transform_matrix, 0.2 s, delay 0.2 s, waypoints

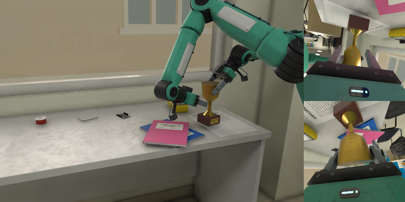R 423 339 929, 7 67 -74, -99 10 -1, 87. L 390 415 887, 33 -86 -39, 94 35 2, 67. Camera -514 945 1198, 90 -32 -29, -33 -94 0
right matrix: -0.071 -0.995 0.072 0.423 -0.737 0.101 0.668 0.339 -0.672 -0.005 -0.741 0.929; gripper: 0.087
left matrix: -0.122 0.936 0.330 0.390 0.371 0.351 -0.860 0.415 -0.921 0.018 -0.390 0.887; gripper: 0.067

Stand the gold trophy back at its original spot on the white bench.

right matrix: -0.080 -0.994 0.070 0.422 -0.738 0.106 0.666 0.339 -0.670 0.001 -0.742 0.930; gripper: 0.077
left matrix: -0.134 0.936 0.327 0.398 0.352 0.353 -0.867 0.399 -0.926 -0.001 -0.377 0.883; gripper: 0.064
